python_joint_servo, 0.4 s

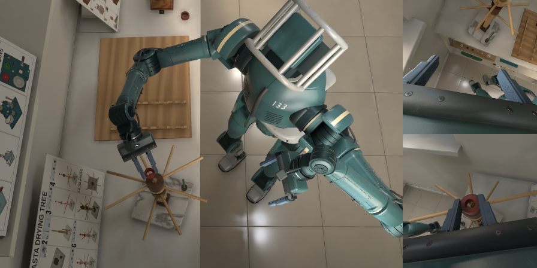R joints 74 33 -50 85 -82 76 -30, 555 -59 394, 17 75 -64, 97 -23 0, 31. L joints 133 75 -82 135 -64 89 -144, 313 218 474, 46 -27 -85, -52 -85 -1, 110. Torso joints 491. Base. Camera 652 295 1614, -24 -26 -94, -76 65 1
right.servo_j([1.299, 0.568, -0.874, 1.489, -1.429, 1.322, -0.520])
right.gripper.move(0.031)
left.servo_j([2.320, 1.313, -1.424, 2.364, -1.116, 1.552, -2.519])
left.gripper.move(0.110)
torso.move(0.491)
base.move(0.000, 0.000, 0.000)

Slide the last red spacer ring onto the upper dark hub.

right.servo_j([1.322, 0.517, -0.883, 1.452, -1.426, 1.327, -0.524])
right.gripper.move(0.000)
left.servo_j([2.319, 1.315, -1.424, 2.364, -1.116, 1.551, -2.521])
